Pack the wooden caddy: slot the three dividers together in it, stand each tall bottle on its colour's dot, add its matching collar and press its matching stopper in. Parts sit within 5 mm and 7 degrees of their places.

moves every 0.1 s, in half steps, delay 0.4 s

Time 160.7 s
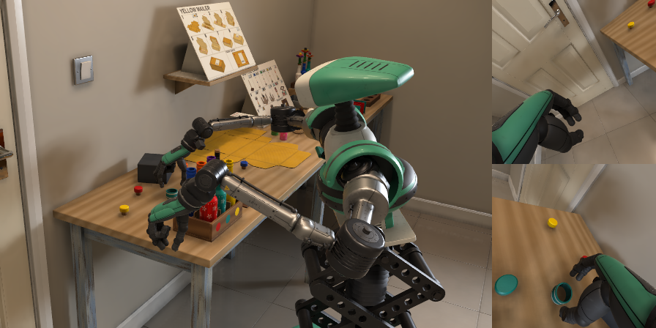C522 R446693688499600498402499481051t515514625i523580626m506580625r490541566l478539560e544645737 L465658523499600500594500465013t515467624i524439625m506439625r490460566l479460559e564639494

R500508500t500505500i500493500m500495500
Rt500505500i500493500m500495500
Rt500500499i500498500m500495500
Rt501505499i500497499m500498499
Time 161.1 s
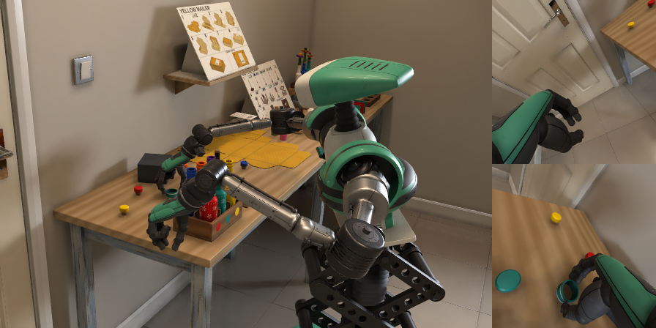C522 R446699688499600498402499481040t515519625i523574626m506574625r490541566l478539560e544647736 L465658523499600500594500465013t515467624i524439625m506439625r490460566l479460559e564639494

Rt501513497i499494498m500497498r500500498l501501498
Rt502520496i499491497m500494497r500500497
Rl501501497
R501486499t502518496i499490498m500493498r500500497l501500497
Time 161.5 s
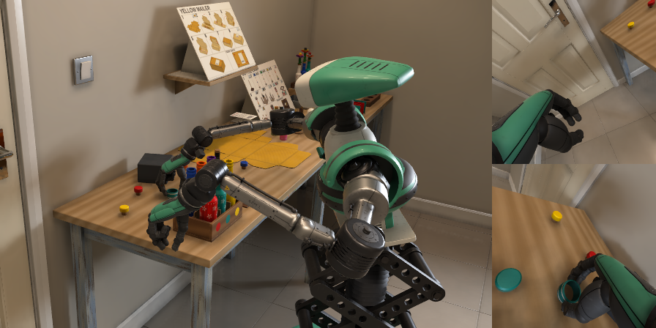C522 R446699688499600498402499481036t514519625i524570626m506569626r490541566l478539560e544647736 L465658523499600500594500465013t515467624i524439625m506439625r490460566l479460559e564639494

R501466499r500500497
R504434496l500500498
R509408492m500492498r500500497l500500498
R517388478500502500500e494466503
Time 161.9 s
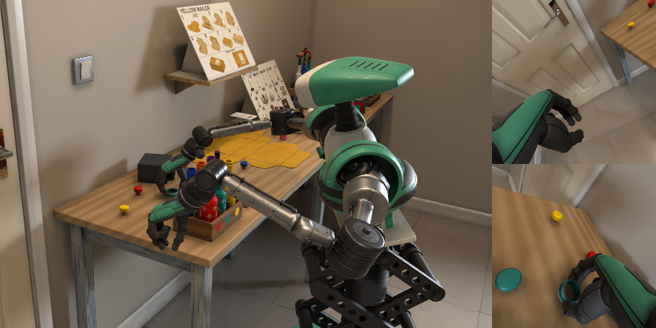C522 R446699688499600498402499481033t515522624i524569625m506569625r490541563l479540557e544647736 L465658523499600500594500465013t515467624i524439625m506439625r490460566l479460559e564639494

R527382465r500501497l500501498
R539386451501504499500
R548392440500504497500
R556402431499506499500r499501498l500501498
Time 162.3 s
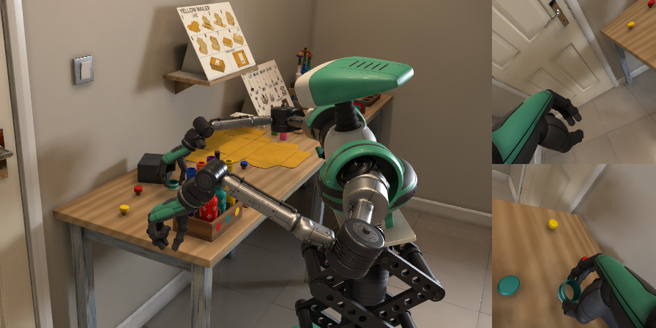C522 R447685687499600498402498481032t515522624i524569626m506569625r491540560l479540554e543642737 L465658523499600500594500465013t515467624i524439625m506439625r490460566l479460559e564639494

R563410424500506500500
R569422416500506500500e466472477
R572430410e459470470
R573440406500504497500e455470465
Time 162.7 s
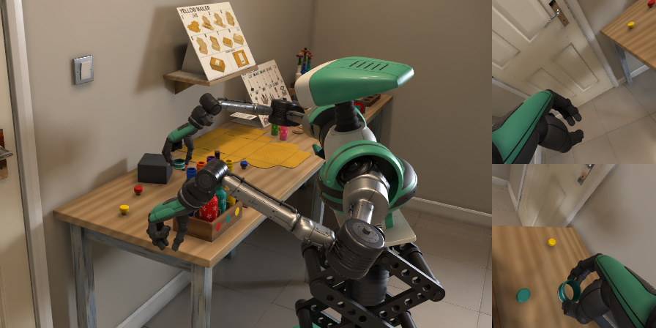C522 R456663676499600498401499484032t515522624i524569626m506569625r491541558l479541553e540637736 L465658523499600500594500465013t515467624i524439625m506439625r490460566l479460559e564639494

R576450403
R576466406500504500500
R572486410500502500500
R558504430
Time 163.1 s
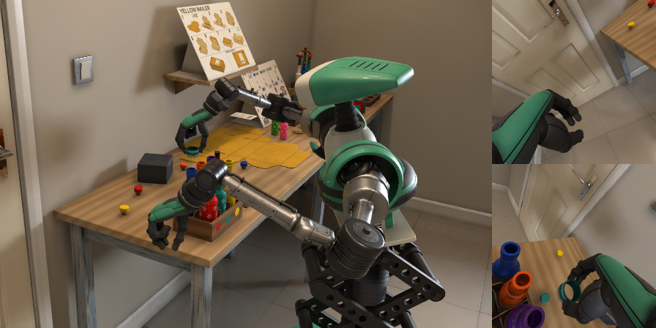C522 R470648659499600498401499487032t515522624i524569626m506569625r490542556l478541551e533631731 L465658523499600499594500465013t515467624i524439625m506439625r490460566l479460559e564639494

R539522454
R520524478
R509516492
hold
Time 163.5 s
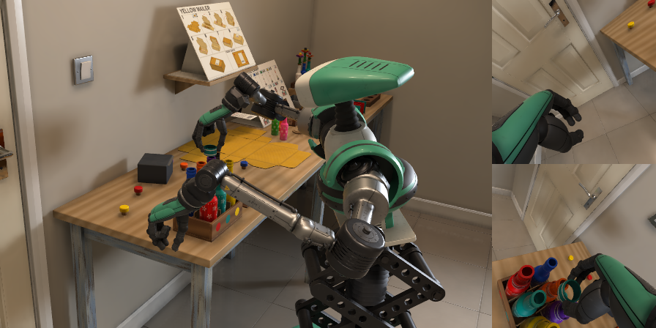C522 R484642641499600498401499489032t515522624i524569626m506569625r490542556l478541551e524627721 L465658523499600499594500465013t515467624i524439625m506439625r490460566l479460559e564639494

hold
hold
R500510500499500501500
R500522500499500504500
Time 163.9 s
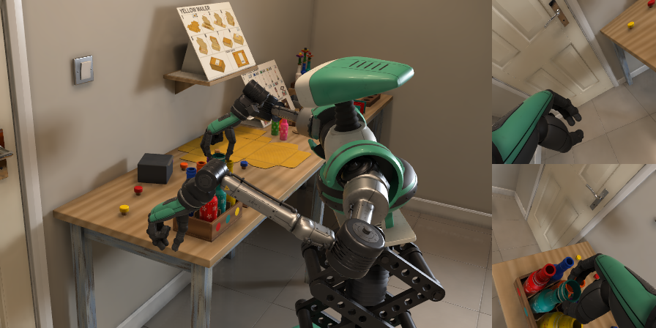C522 R488646637500600498401500489032t515522624i524569626m506569625r490542556l478541551e522628719 L465658523499600500594500465013t515467624i524439625m506439625r490460566l479460559e564639494

R501532501499500504500
R501534501
R500540500e508512511
R500546500
R500552500
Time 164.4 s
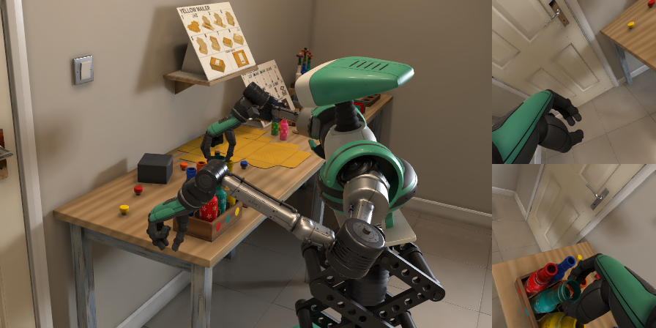C522 R488649636498600497401498489032t515522624i524569626m506569625r490542556l478541551e523630720 L465658523499600500594500465013t515467624i524439625m506439625r490460566l479460559e564639494

R501554499
R500548500
R500538500
R500524500
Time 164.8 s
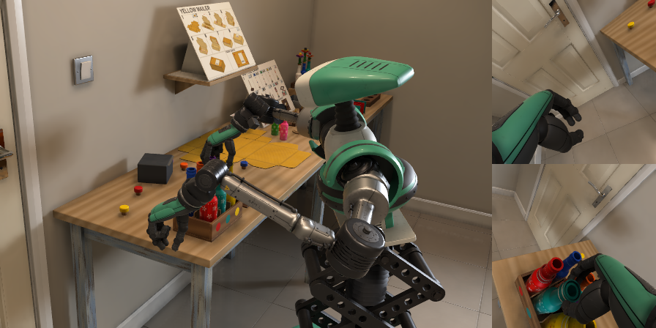C522 R488657636498600497401498489032t515522624i524569626m506569625r490542556l478541551e525634722 L465658523499600500594500465013t515467624i524439625m506439625r490460566l479460559e564639494

hold
hold
hold
R500500500t502513498i499492498m500494498r500501500
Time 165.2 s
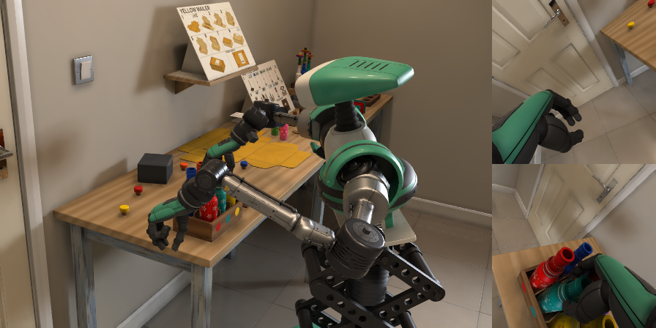C522 R488667636498600497401498489033t515522624i524569626m506569625r490542556l478541551e526638723 L465658523499600500594500465013t515467624i524439625m506439625r490460566l479460559e564639494

Rt501504499i500497499m500498499
Rt500499500i500501500m500501500r500499500
Rt500499500i500502500r500499500
Rt500499500i500502500m500502500
R500494500t500498500i500503500m500503500
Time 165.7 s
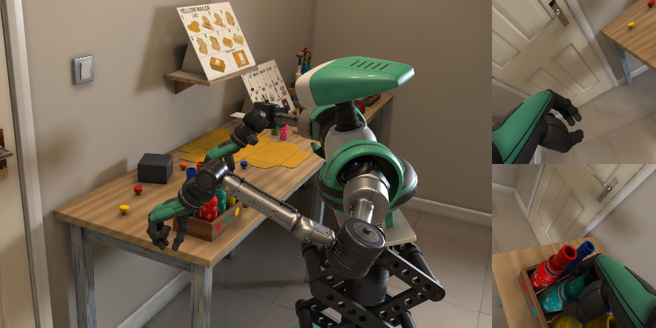C522 R488667636498600497401498489033t515521624i524569626m506569625r490542556l478541551e526638723 L465658523499600500594500465013t515467624i524439625m506439625r490460566l479460559e564639494

R500472500t500495500i500506500m500506500r500500501l500499501
R499444501t500496500r500500504l501498503
R500424503t500499500i499503500r500499504l500498505
R498418507r500499507e496460496
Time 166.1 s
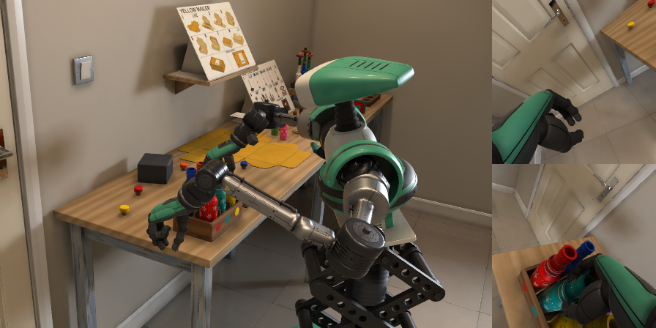C522 R488667636498600497401498489038t515519624i524572626m506572625r490541556l478541551e526637723 L465658523499600500594500465013t515467624i524439625m506439625r490460566l479460559e564639494

R492434532l500500502
R484458563r500500504l501500502
R476484602r500500502
R467500627r500500502
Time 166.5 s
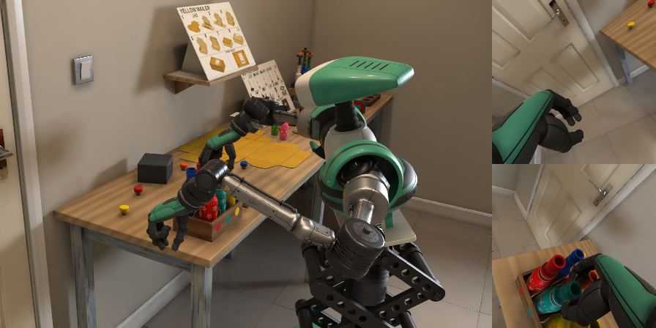C522 R488654637498600497401498489046t515516624i524577626m506577625r490540561l478539555e524632722 L465658523499600500594500465013t515467624i524439625m506439625r490460566l479460559e564639494

R466514640l500500502
R466522640
R466530640501502499500l500500502
R464536638
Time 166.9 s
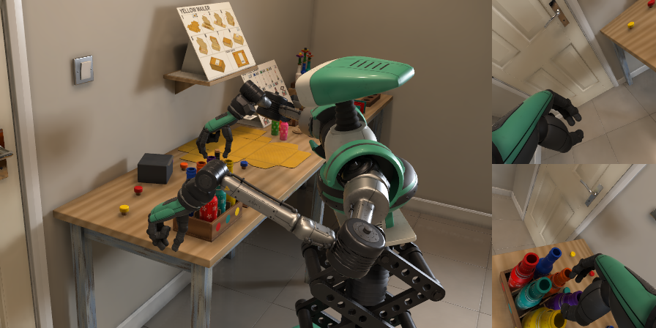C522 R483648655498600497401497489045t515516624i523577626m506577625r490540565l479539557e537631734 L465658523499600500594500465013t515467624i524439625m506439625r490460566l479460559e564639494

R466542637501500499500
R466548634
R467554630501500499500
R469562628
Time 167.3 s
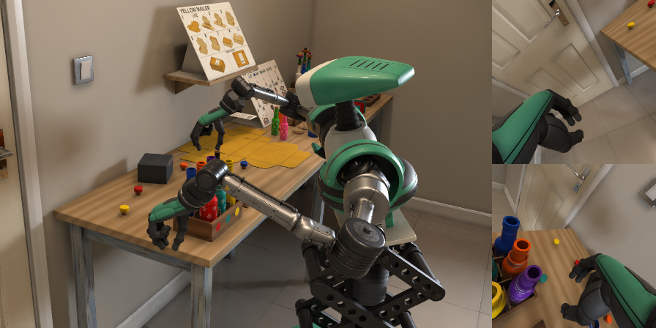C522 R477653680498600498401498490045t515516624i523577626m506577625r490540566l479539559e554633743 L465658523499600500594500465013t515467624i524439625m506439625r490460566l479460559e564639494

R469570623
R472580617500500500500
R475592600
R481598580
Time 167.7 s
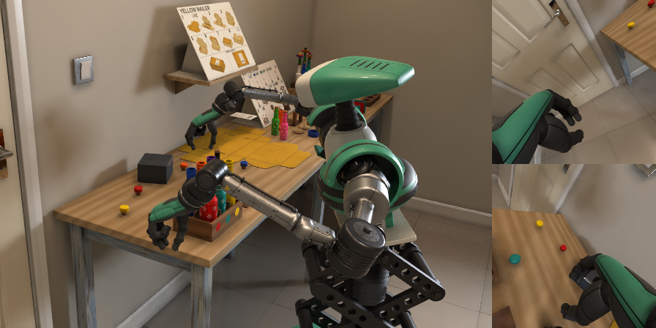C522 R469665710499600499401499490045t515516624i523577626m506577625r490540566l479539560e570631747 L465658523499600500594500465013t515467624i524439625m506439625r490460566l479460559e564639494

R487588549
R494568525
R498536507
R500514500
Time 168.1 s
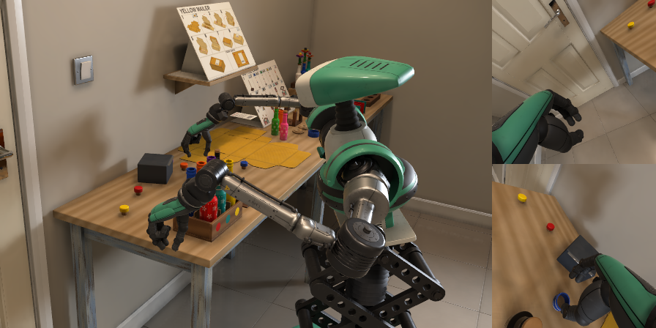C522 R464682731499600498401499490045t515516624i523577626m506577625r490540566l479539560e571632747 L465658523499600500594500465013t515467624i524439625m506439625r490460566l479460559e564639494

R500500497
hold
hold
R500516500t500498500i500503500m500503500
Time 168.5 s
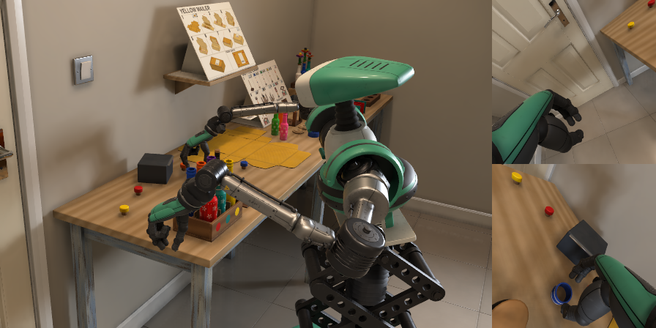C522 R463691734498600499401498490045t515516624i523577626m506577625r490540566l479539560e570634747 L465658523499600500594500465013t515467624i524439625m506439625r490460566l479460559e564639494

R500532500
R500542500m500502500
R500536500
R500522500
hold
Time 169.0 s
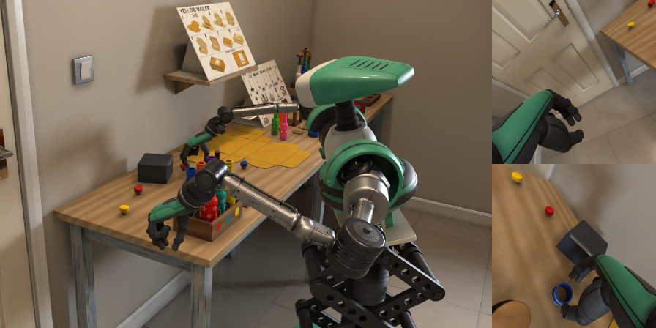C522 R463693734498600499401498490047t514516624i523578626m506578625r490540566l479539560e570634747 L465658523499600500594500465013t515467624i524439625m506439625r490460566l479460559e564639494

hold
hold
hold
Rt501503500i500497500m500497500
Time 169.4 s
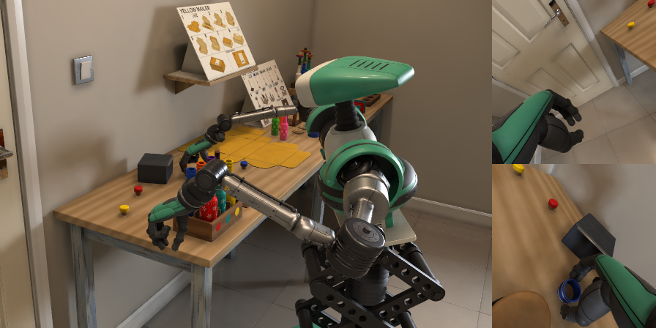C522 R463700734499600499400498490050t514515624i523580626m506580625r490540566l479539560e569635747 L465658523499600500594500465013t515467624i524439625m506439625r490460566l479460559e564639494

Rt501506500i500495500m500495500
Ri500495500m500495500
Rt500504500i500494500m500495500
Rt500504500i500494500m500495500
Ri500494500m500495500
Rt500499500i500499500m500495500
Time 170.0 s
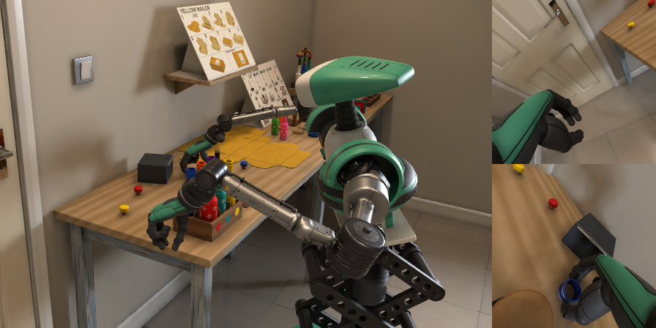C522 R463699734498600499400498490041t515519624i523575626m506575625r490540566l479539560e569635747 L465658523499600500594500465013t515467624i524439625m506439625r490460566l479460559e564639494

Rt500501500i500497500m500499500
Rt500509499i500495499m500498499r500500499l500500499
Rt501516497i499492498m500496498r500500497l501500497
Rt501517497i499492498m500494498
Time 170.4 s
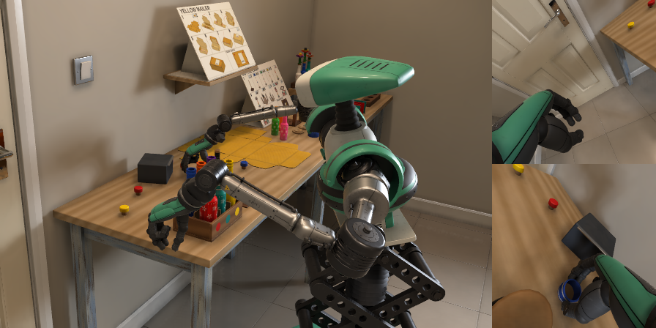C522 R463699734498600499400498490036t515520625i524571626m506570626r490540566l479539560e569635747 L465658523499600500594500465013t515467624i524439625m506439625r490460566l479460559e564639494

Rt502517496i499490498m500493498r500500497
Rr500500497l501500497
Rm500493498
Ri498489497r500500497
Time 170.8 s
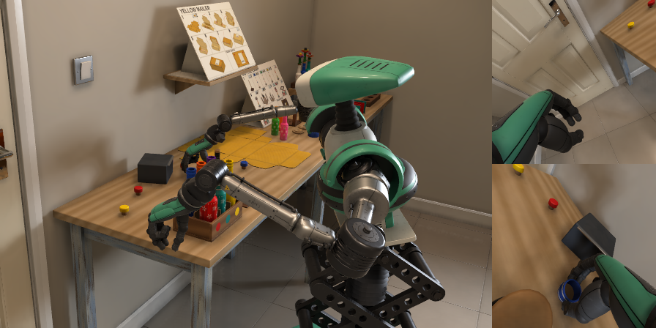C522 R463699734498600499400498490033t515522624i524570626m506570625r490540563l479539557e569635747 L465658523499600500594500465013t515467624i524439625m506439625r490460566l479460559e564639494

Rt502517496m500492497r500500497l500500498
Rl500500498
Rt502518496r500501497l500501498
R500486500m500493498
R500462497
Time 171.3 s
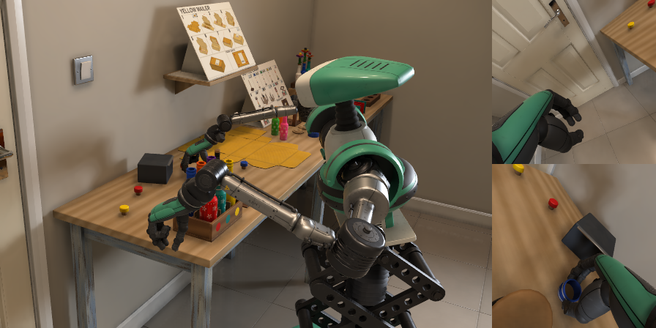C522 R463699734498600499400498490033t515522624i524570626m506570625r490540560l479539554e569635747 L465658523499600500594500465013t515467624i524439625m506439625r490460566l479460559e564639494

R502430484r499501499l500501499
R503406460500498500500
R502396431500496500500
R503400408500494500500r500502499l500501499
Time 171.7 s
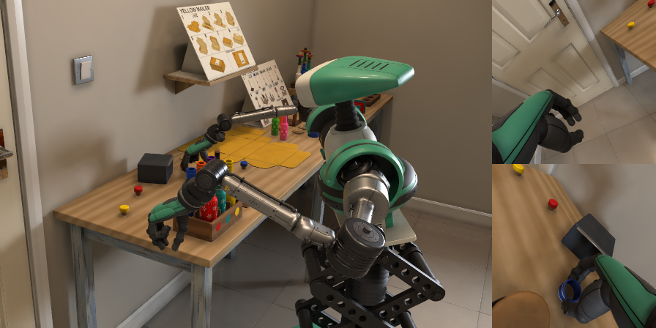C522 R463696734498600499401498490033t515522624i524570626m507569625r491541557l479540552e570635747 L465658523499600500594500465013t515467624i524439625m506439625r490460566l479460559e564639494

R506410391500492500500
R506420383500490500500
R506428377499488499500
R506436371500486497500
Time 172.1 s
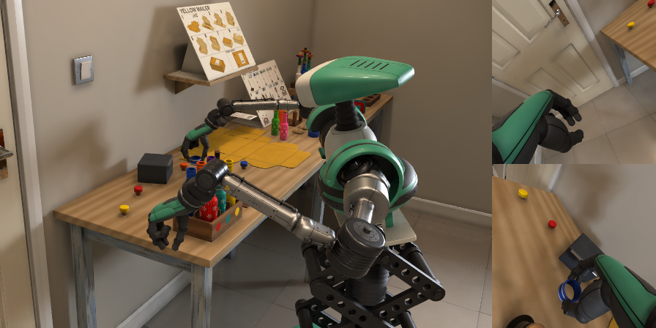C522 R463677722498600499401498488032t515522624i524569626m507569625r490542557l479541551e570633747 L465658523499600500594500465013t515467624i524439625m506439625r490460566l479460559e564639494

R506440369500486497500e423510475
R505446367500486500500e418504468
R506448366500486500500
R508454364499486499500
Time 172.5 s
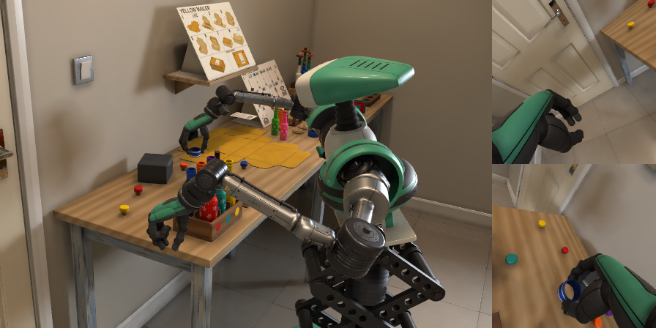C522 R465663697499600499402499480032t515522624i524569626m507569625r490543556l478542551e560635745 L465658523499600499594500465013t515467624i524439625m506439625r490460566l479460559e564639494

R509458363499488499500
R506462363500490500500e408490431
R508466364500492500500e413482422
R507474367500494500500e422482417
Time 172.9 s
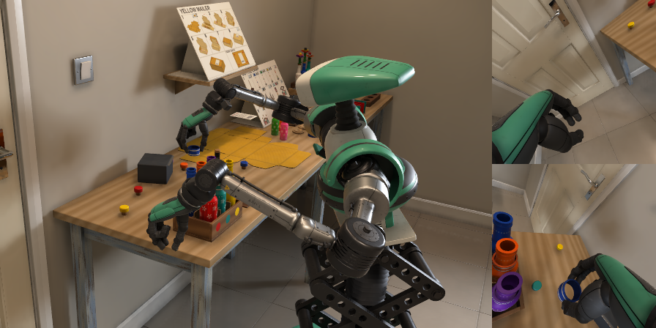C522 R466652670500600498404499470032t515522624i524569626m507569625r490543556l478542551e542636737 L465658523499600499594500465013t515467624i524439625m506439625r490460566l479460559e564639494

R507482387e439486426
R507496415
R504504449
R500502477499498501500
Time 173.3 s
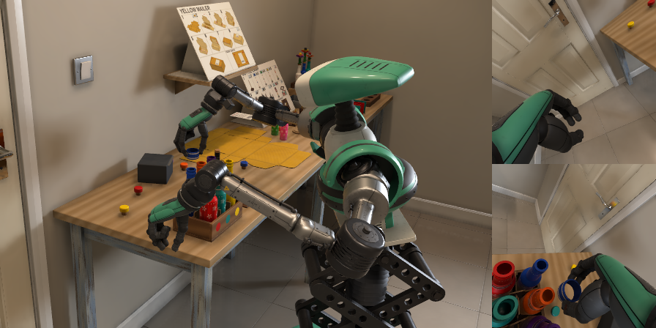C522 R467646643501600498406500465032t515522624i524569626m507569625r490543556l478542551e524634721 L465658523499600499594500465013t515467624i524439625m506439625r490460566l479460559e564639494

hold
hold
hold
R499510501496500501500
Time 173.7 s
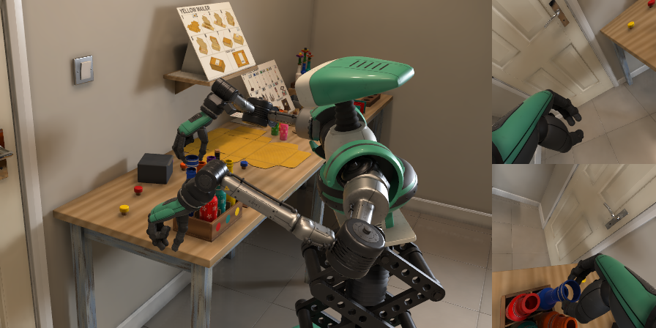C522 R468646630501600498407500464032t515522624i524569625m506569625r490543556l478542551e518633713 L465658523499600500594500465013t515467624i524439625m506439625r490460566l479460559e564639494

R500520503494500503500
R500530503494500503500
R501532501
R500540500
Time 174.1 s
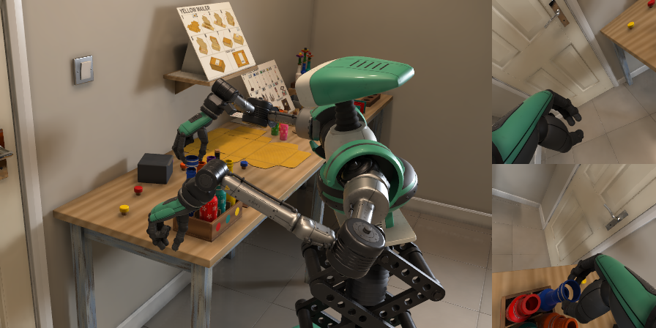C522 R468646630500600497407499464032t515522624i524569625m506569625r490543556l478542551e518633713 L465658523499600500594500465013t515467624i524439625m506439625r490460566l479460559e564639494

R500548500
R500554500
R501554501
R501548501
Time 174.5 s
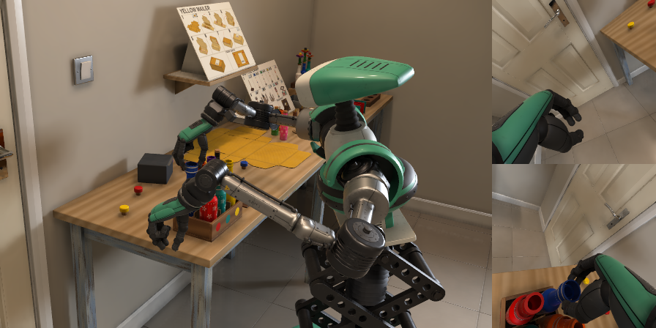C522 R468653631499600495407497464032t515522624i524569625m506569625r490543556l478542551e520637716 L465658523499600500594500465013t515467624i524439625m506439625r490460566l479460559e564639494

R500540500
R500524500
Re501496501
hold
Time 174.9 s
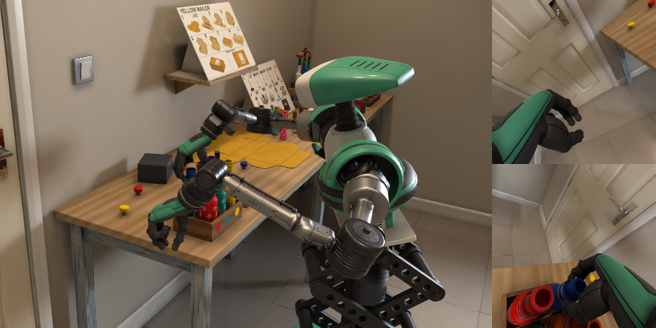C522 R468663631499600495407497464032t515522624i524569625m506569625r490543556l478542551e522642717 L465658523499600500594500465013t515467624i524439625m506439625r490460566l479460559e564639494

hold
R500502500
Rt501510498i499495499m500497499
R500500500t499500500i500500501m500499500
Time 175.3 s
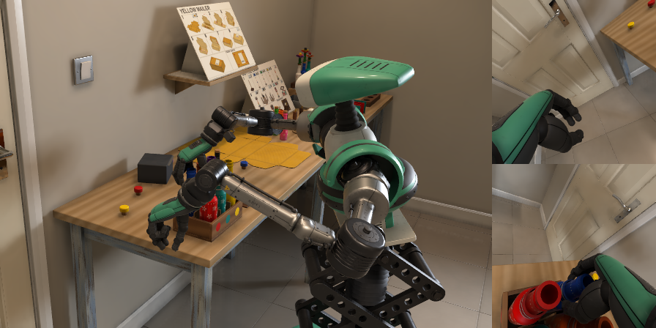C522 R468666631499600495407497464032t515522624i524569625m506569625r490543556l478542551e522643718 L465658523499600500594500465013t515467624i524439625m506439625r490460566l479460559e564639494

R500498500t500499500i500501500m500501500
Rt500498500i500501500m500502500
Rt500498500i500502499m500502500
Rt500498500i500503500m500503500
R501486501t500496500i500506500m500505500r500499504l500499503
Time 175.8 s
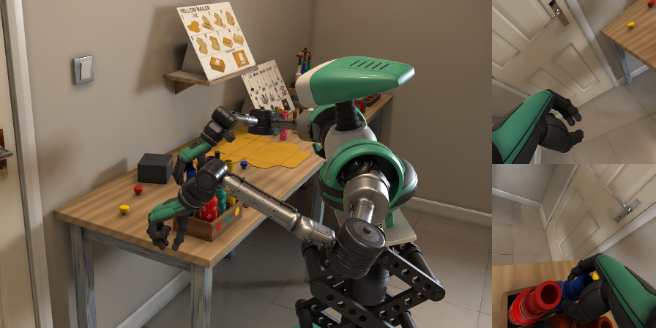C522 R468666631499600495407497464034t515521624i524570626m506570625r490543556l478542551e522643718 L465658523499600500594500465013t515467624i524439625m506439625r490460566l479460559e564639494

R500460500t500497500m500505500
R496438504t500499500r500498507l501498506
R489430511500502500500l500499503
R473444532r500501503
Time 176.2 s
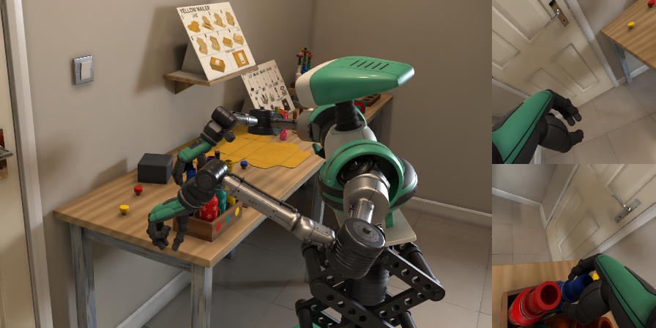C522 R468666631499600495407497464041t515518625i524574626m506574625r490543557l478542551e522642718 L465658523499600500594500465013t515467624i524439625m506439625r490460566l479460559e564639494

R451468556r500500502l500500502
R431496581501502499500r500500502
R417522595501504499500
R412540602l500500502e521508524
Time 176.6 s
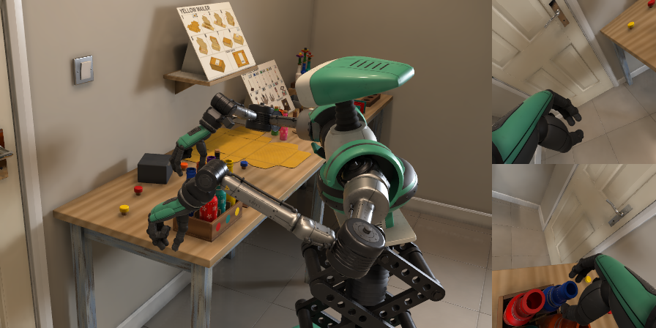C522 R465654633499600495407497464046t515516624i524577626m506577625r490541563l478540556e521638717 L465658523499600500594500465013t515467624i524439625m506439625r490460566l479460559e564639494

R412550602503506500500r500499501
R415558599503506500500
R418566594503506500500l501499501
R418572591501506501500
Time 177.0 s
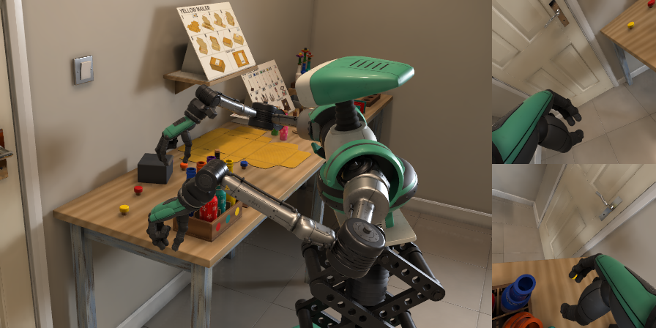C522 R450656651500600495406498466045t515516624i524577626m506577625r490541565l478540558e525639722 L465658523499600500594500465013t515467624i524439625m506439625r490460566l479460559e564639494

R420574589501506501500
R424580585
R431582578503504503500
R447580560
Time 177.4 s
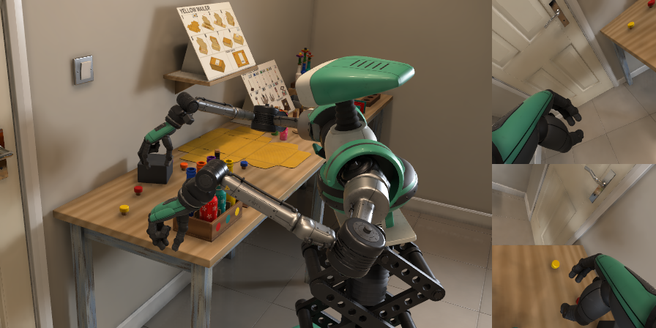C522 R433669671500600497405499470045t515516624i524577626m506577625r490540566l479539560e526642722 L465658523499600500594500465013t515467624i524439625m506439625r490460566l479460559e564639494

R464566538
R481546518
R494522506
hold
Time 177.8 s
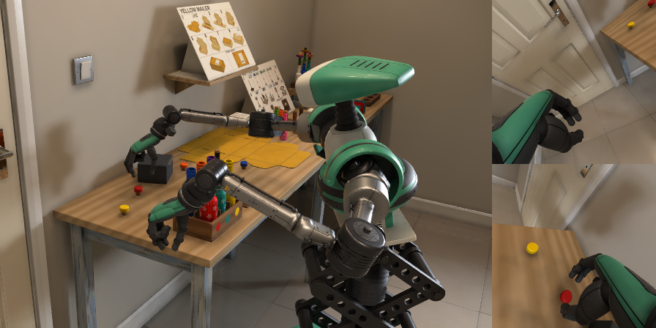C522 R419685687499600498404499473045t515516624i524577626m506577625r490540566l479539560e523646717 L465658523499600499594500465013t515467624i524439625m506439625r490460566l479460559e564639494

hold
hold
R500510500t500503500i499496500m500498500
R500520500t500505500i499494500m500495500e500500500
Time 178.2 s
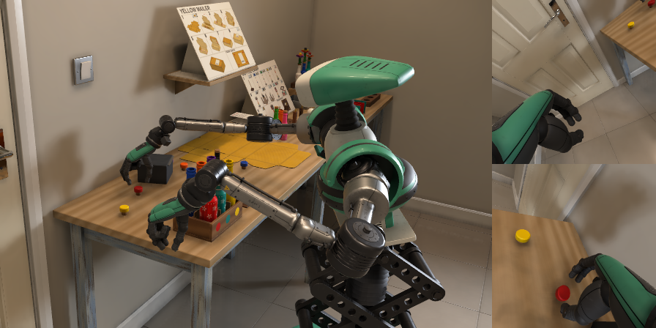C522 R416691689499600498404498473045t515516624i524577626m506577625r490540566l479539560e522648715 L465658523499600500594500465013t515467624i524439625m506439625r490460566l479460559e564639494

R500530500t500505500i500494500
R500530500t500505500i500494500m500495500
R501528499t500504500i500494500m500495500
R501516499t500504500i500494500
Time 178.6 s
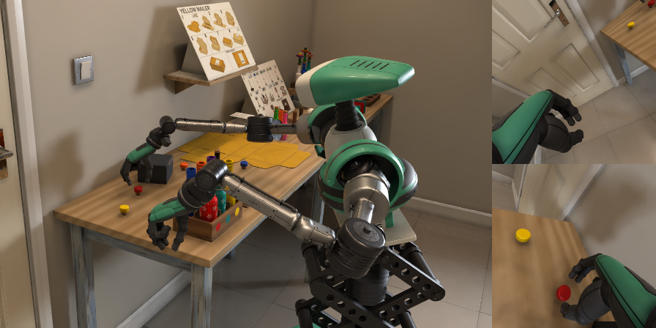C522 R416693689499600498404498473041t515519625i524574626m506575625r490540566l479539560e522649715 L465658523499600500594500465013t515467624i524439625m506439625r490460566l479460559e564639494

R500508500t500505500i500494500m500495500
Rt500505500i500494500m500496500
Rt500500499i500499499m500495500
Rt500500499m500495500
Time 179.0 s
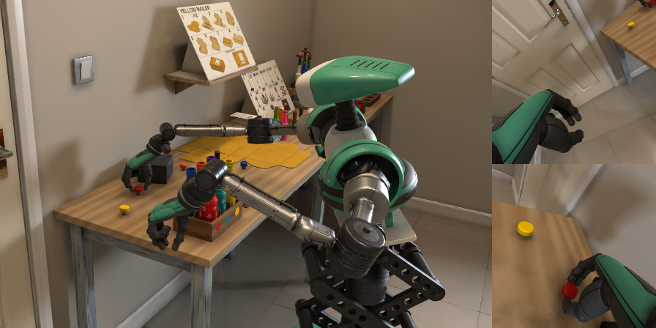C522 R416698689499600498404498473029t515524625i524567626m506569625r490540566l479539560e522650715 L465658523499600500594500465013t515467624i524439625m506439625r490460566l479460559e564639494

Rt500505499i500496499m500499500
Rt501511498i499493499m500499499r500500499l500501499
Rt501514498i499492499m500498499r500500497l501500497
R504486499m500496498
